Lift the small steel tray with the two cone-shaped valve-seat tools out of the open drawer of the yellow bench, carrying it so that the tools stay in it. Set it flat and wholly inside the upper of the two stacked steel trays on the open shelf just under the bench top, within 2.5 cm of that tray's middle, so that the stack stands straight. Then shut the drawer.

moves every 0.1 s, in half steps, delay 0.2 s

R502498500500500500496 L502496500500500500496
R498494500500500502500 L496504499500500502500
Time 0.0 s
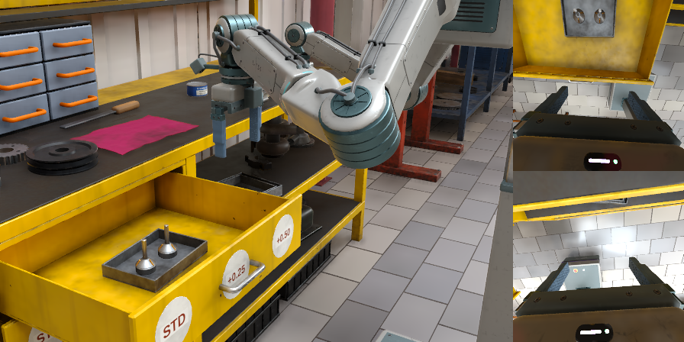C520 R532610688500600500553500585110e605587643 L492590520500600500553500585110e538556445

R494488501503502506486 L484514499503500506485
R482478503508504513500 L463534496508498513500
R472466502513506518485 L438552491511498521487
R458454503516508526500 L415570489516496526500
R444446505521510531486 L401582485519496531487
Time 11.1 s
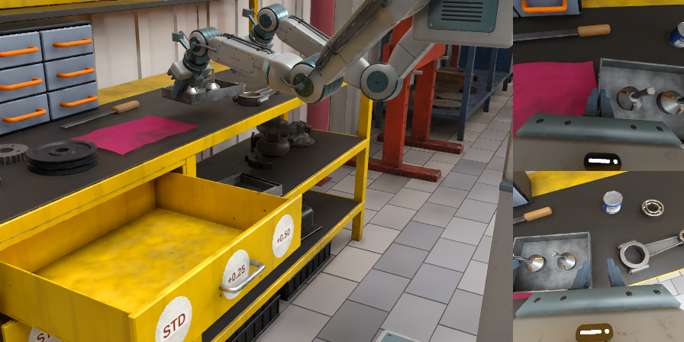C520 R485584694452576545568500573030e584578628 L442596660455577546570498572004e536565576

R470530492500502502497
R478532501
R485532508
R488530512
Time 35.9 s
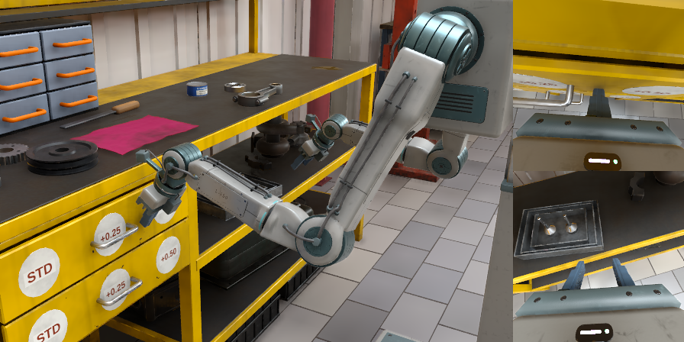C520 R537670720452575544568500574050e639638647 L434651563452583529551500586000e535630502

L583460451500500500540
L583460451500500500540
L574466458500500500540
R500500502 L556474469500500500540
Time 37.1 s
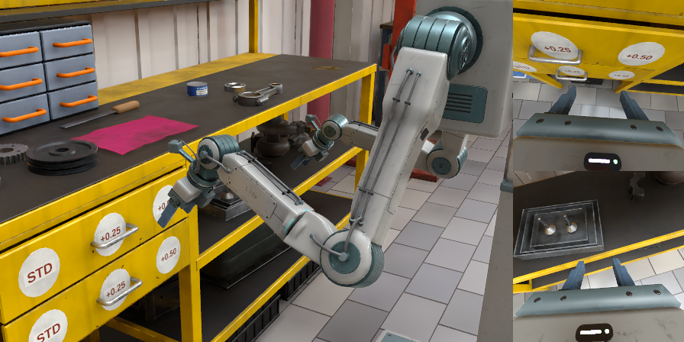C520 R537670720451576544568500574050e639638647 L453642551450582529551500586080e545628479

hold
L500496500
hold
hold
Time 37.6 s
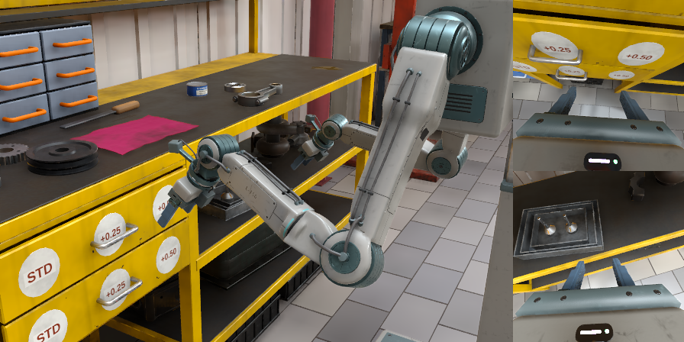C520 R537670720451575544568500574050e639638647 L454642551450582529551500586080e545628479

done
